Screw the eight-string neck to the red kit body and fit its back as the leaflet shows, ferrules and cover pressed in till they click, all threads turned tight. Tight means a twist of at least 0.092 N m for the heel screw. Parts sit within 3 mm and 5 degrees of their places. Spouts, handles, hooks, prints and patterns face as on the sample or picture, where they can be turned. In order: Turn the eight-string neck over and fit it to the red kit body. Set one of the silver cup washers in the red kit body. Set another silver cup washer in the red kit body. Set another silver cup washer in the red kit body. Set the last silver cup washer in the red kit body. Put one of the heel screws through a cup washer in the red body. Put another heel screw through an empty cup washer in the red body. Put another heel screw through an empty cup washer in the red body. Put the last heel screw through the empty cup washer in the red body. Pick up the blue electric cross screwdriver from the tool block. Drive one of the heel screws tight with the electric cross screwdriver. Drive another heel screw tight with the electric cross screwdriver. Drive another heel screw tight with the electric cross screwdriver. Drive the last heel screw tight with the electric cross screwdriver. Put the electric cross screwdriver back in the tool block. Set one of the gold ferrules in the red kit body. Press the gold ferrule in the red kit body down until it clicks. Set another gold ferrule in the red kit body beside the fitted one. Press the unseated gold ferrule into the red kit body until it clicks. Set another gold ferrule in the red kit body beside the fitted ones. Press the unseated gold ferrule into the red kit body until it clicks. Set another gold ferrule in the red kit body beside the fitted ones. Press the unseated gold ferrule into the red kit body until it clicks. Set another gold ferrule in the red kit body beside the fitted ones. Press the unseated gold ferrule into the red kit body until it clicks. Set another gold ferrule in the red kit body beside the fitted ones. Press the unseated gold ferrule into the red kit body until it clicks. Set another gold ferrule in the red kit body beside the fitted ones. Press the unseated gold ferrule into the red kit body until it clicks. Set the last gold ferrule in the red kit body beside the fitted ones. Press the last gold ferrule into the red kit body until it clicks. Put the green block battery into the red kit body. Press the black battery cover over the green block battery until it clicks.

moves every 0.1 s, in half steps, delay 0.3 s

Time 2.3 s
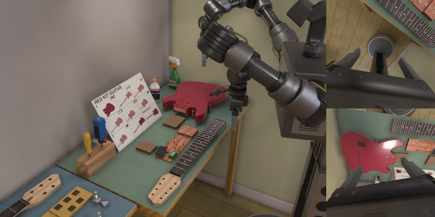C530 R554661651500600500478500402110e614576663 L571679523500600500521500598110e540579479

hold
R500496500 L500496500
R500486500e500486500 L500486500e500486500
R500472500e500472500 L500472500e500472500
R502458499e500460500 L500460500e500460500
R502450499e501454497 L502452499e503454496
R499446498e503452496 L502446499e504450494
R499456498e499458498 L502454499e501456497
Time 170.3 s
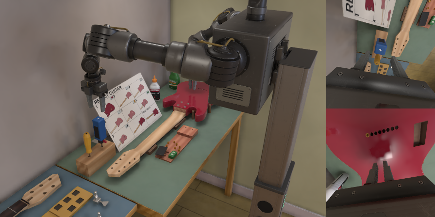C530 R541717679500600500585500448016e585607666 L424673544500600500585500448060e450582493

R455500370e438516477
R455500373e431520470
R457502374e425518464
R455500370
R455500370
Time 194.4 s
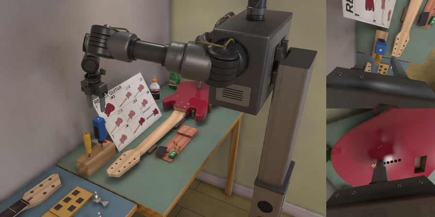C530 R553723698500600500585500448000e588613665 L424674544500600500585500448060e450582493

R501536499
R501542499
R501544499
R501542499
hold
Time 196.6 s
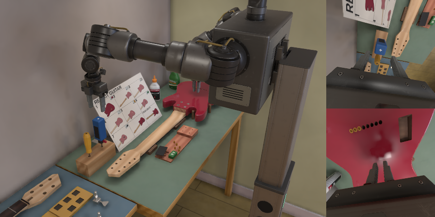C530 R546717670500600501584500447016e592607667 L424674544500600500585500448060e450582493

R468502368499502499500
R467502373499504499500
R465500371
R467500373500502500500e407526452
R468500371500502500500e400522442
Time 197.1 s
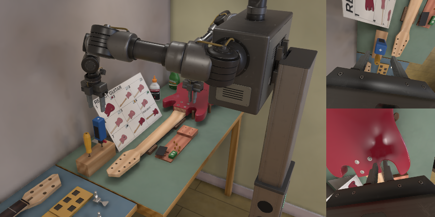C530 R537717636500600500584500445016e578611663 L424674544500600500585500448060e450582493

R468500371
R468500371500502500500
R467502373
R468512374500502500500
R469522381499504499500e427534401
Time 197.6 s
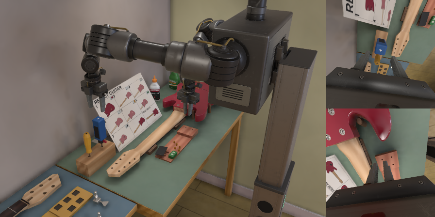C530 R528717602500600500582500443016e554618649 L424674544500600500585500448060e450582493

R471532388
R474540399
R481546418
R485542436501502501500
R490534456
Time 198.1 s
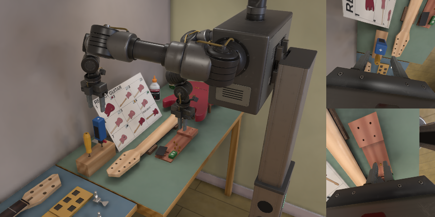C530 R520722571500600500581500441016e533627624 L424674544500600500585500448060e450582493

R493522473
R496512487499500501500
hold
hold
hold
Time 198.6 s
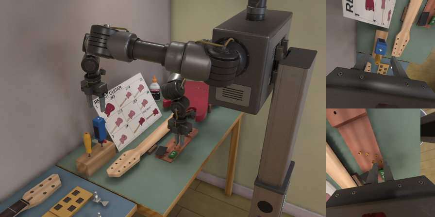C530 R516731555500600501580500441016e529636608 L424674544500600500585500448060e450582493

hold
R500506500
R500512500
R500518500
R500522500
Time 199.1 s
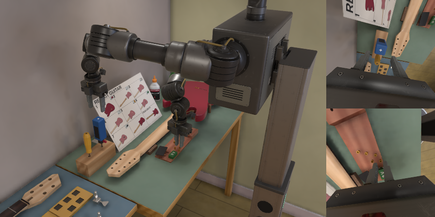C530 R516732555500600500580500441016e529636608 L424674544500600500585500448060e450582493

R500524500
R500520500
R500516500
R500508500
R500504500
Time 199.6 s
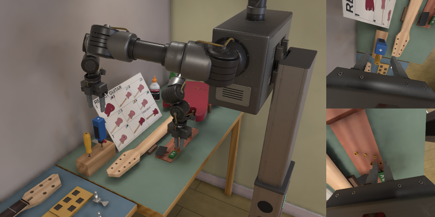C530 R516736555500600500580500441016e530639607 L424674544500600500585500448060e450582493

hold
hold
R501500501500500500484
hold
hold
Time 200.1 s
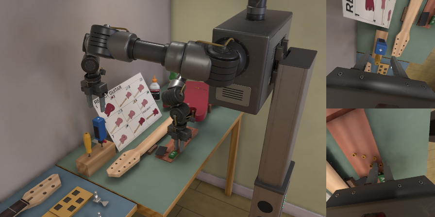C530 R516739555500600500580500441016e531641607 L424674544500600500585500448060e450582493

hold
hold
hold
hold
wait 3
R500492500
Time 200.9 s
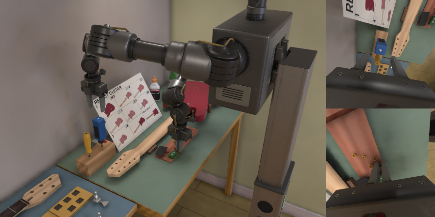C530 R516739555500600500580500441007e531641607 L424674544500600500585500448060e450582493

R500484500e492486503
R501472504
R504462510
R507450524
R513442541
R517442562500498500500
R522448582
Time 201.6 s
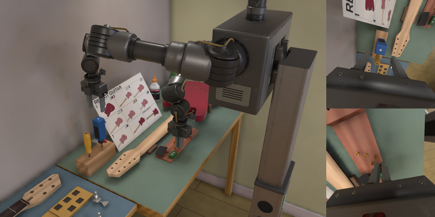C530 R516733556499600500580501441007e530637609 L424674544500600500585500448060e450582493

R528460599499498499500e541454592
R532472612e556456599
R533486619500498500500
R535494623500496500500
R538498626
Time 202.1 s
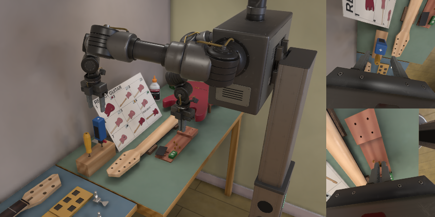C530 R521720574499600500581501441007e535626627 L424674544500600500585500448060e450582493

R536500627
R536500627501498499500e596470568
R535500626e590466557
R535500626e592468550
R535500626501498501500e589470541
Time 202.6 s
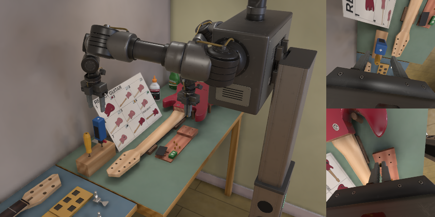C530 R530718606500600499582500443007e558619652 L424674544500600500585500448060e450582493

R535500626
R535500626500498500500
R533500625500498500500
R533498625500496500500
R533498625e538482510
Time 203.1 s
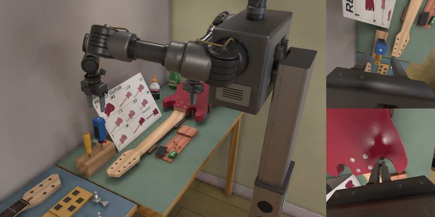C530 R539718639500600500583500445007e581611664 L424674544500600500585500448060e450582493

R533500625
R535500620503498500500
R533500616
R528500596
R521500575500498500500
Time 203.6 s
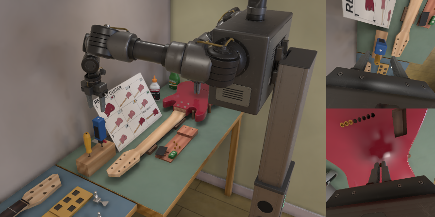C530 R548718672500600499584500446007e593607667 L424674544500600500585500448060e450582493

R514498554
R508498534
R504500516
hold
hold
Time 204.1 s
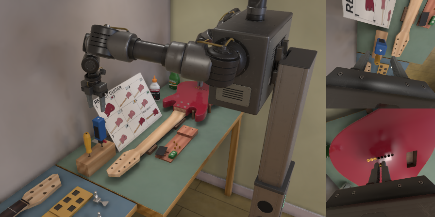C530 R555718695500600499585500448007e593608667 L424674544500600500585500448060e450582493

hold
hold
R500504500
R501510501
R500516500
R500518500
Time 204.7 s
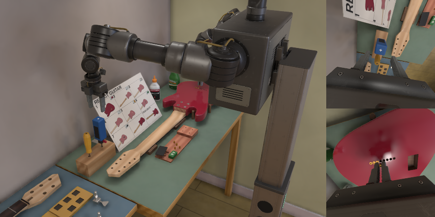C530 R556718697500600500585500448007e593608667 L424674544500600500585500448060e450582493

R500518500
R500514500
R499508499
R501504499
hold
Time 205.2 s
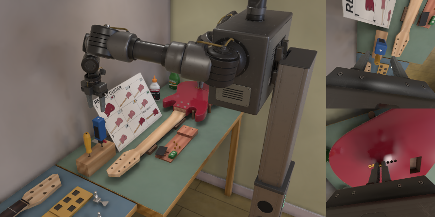C530 R556722697500600500585500448007e591611666 L424674544500600500585500448060e450582493

hold
R500500500
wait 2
R500500500500500500510
R500500500500500500506
hold
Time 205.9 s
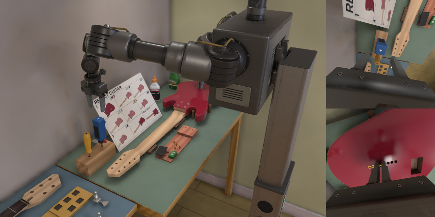C530 R556723697500600500585500448007e591612666 L424674544500600500585500448060e450582493

hold
R501496499
R500494497
R499494499500500500487
hold
R500498500
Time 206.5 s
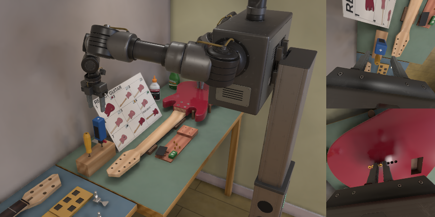C530 R556723697500600500585500448013e591612666 L424674544500600500585500448060e450582493

hold
R500500500
R500504500
R500510500
R500516500
R501520499
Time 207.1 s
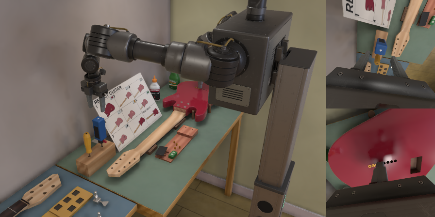C530 R556722697500600500585500448000e591612666 L424674544500600500585500448060e450582493

R501530499
R501536499
R500540500
hold
R501542499
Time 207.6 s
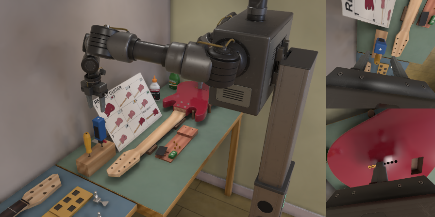C530 R556723697500600501585501448000e590613665 L424673543500600501585501448060e450582493

hold
hold
R501538499
R501532499
R501522499
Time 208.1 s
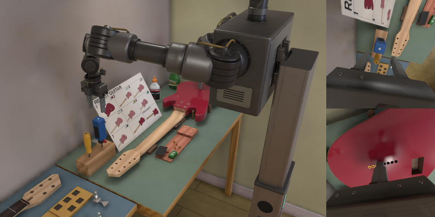C530 R556723697499600501585501447000e590614665 L424673543500600501585501448060e450582493

R501512499e497496500
R500498494e504486501
R496484487e507478504
R489474469500500500500
R485470450500502500516
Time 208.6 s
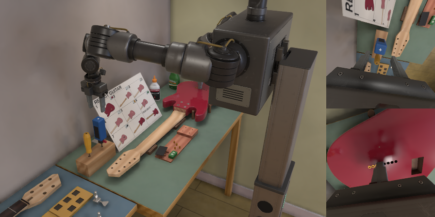C530 R556723697500600500585500448000e590613665 L424674544500600500585500448060e450582493

R479476428
R472484412
R466494395500502500500
R459500382
R461500375500502500500e469506494
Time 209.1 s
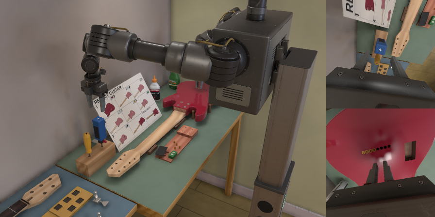C530 R552718685500600500585500447016e594607667 L424673544500600500585500448060e450582493

R460500371e455508491
R459500374499502499500e445514487
R461500373499502499500e438520483
R461500378e432522477
R461502375499502501500e422522470
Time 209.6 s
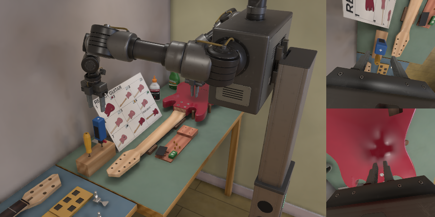C530 R542717654500600501584501446016e589608666 L424674544500600500585500448060e450582493

R461500375
R459500374500504500500
R459500374
R459500377
R461502378499502499500e404522426
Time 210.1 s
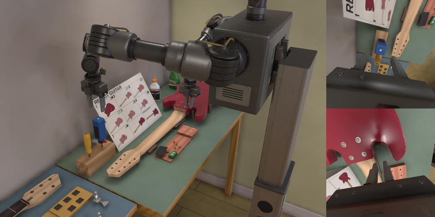C530 R531717622500600500583501444016e570613659 L424674544500600500585500448060e450582493

R461504378
R462512380500502500500
R462522382500502500500
R466534392500502500500
R469540404
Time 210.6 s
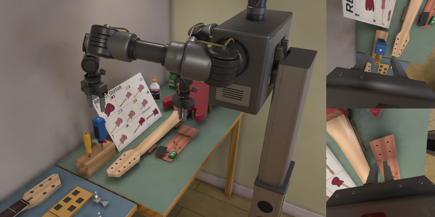C530 R521718589500600500582500443016e545620641 L424674544500600500585500448060e450582493

R475544421500502500500e468536422
R480542438e479528436
R487534459e489522455
R492522475
R496512487
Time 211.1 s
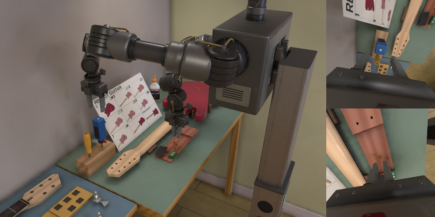C530 R513728564501600500581500441016e531631618 L424674544500600500585500448060e450582493

hold
hold
hold
hold
R500504500
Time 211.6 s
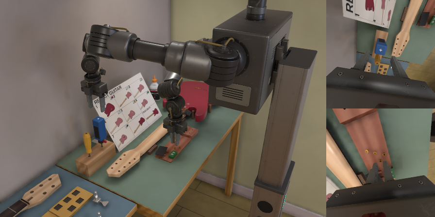C530 R511732559501600500581500441016e529635610 L424674544500600500585500448060e450582493

R500510500
R500518500
R500522500
R500524500
R500520500
R501516501
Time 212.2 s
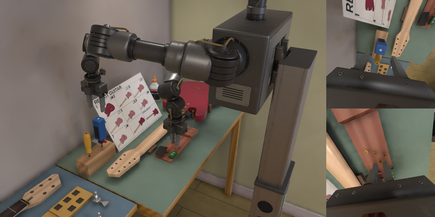C530 R511734559500600500581500441016e529636610 L424674544500600500585500448060e450582493

R500510500499502501500
hold
hold
hold
R501500499500500500484
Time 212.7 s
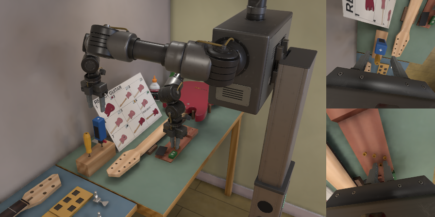C530 R511739560500600500580500441016e531639609 L424674544500600500585500448060e450582493

hold
hold
hold
hold
hold
hold
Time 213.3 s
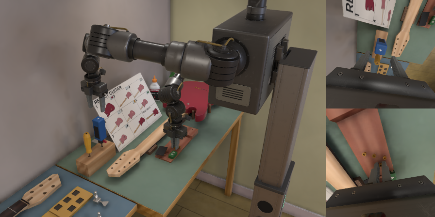C530 R511739559500600500580500440008e531639609 L424674544500600500585500448060e450582493

hold
R500492500
R500482503
R501470507
R506458514
R511444531500498500500
R517438548e503452554
R524442569501498499500
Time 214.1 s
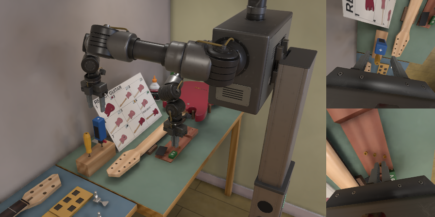C530 R511735560500600500580500440007e531637610 L424674544500600500585500448060e450582493

R534450591501498499500
R538462609
R542476622500498500500
R545488627
R546496632500498500500e594468592
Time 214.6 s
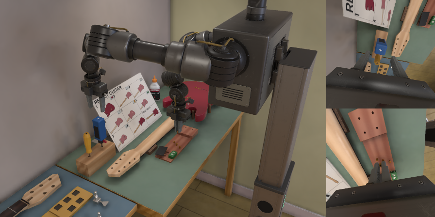C530 R516721574500600500581500441007e534626626 L424674544500600500585500448060e450582493

R546500629500496500500e597468581
R545500630e603472573
R545500630e602470563
R546500632500498500500
R545500630
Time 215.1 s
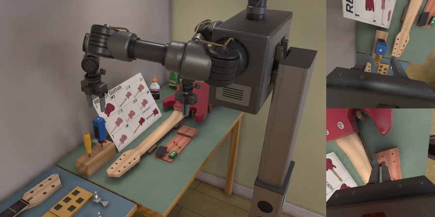C530 R527718607500600500582500443007e557618651 L424674544500600500585500448060e450582493

R546500632501498499500
R545500630
R545500630500498500500e566476519
R543500629501496501500
R543498629501496501500
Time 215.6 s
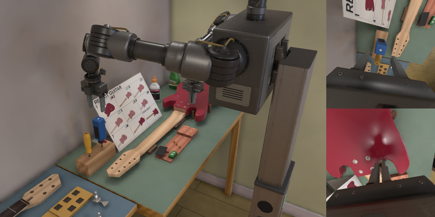C530 R539718641500600500583500445007e582611664 L424674544500600500585500448060e450582493

R545500627
R541500620500498500500
R536500602
R528500582501498499500
R518500558e489496497
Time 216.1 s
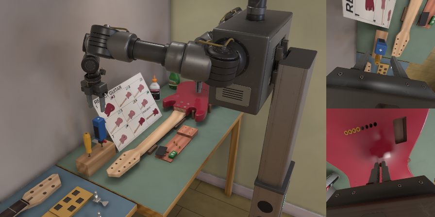C530 R551718675500600500585500447007e596607667 L424674544500600500585500448060e450582493

R510498538e487498499
R506498517
hold
hold
R500500500
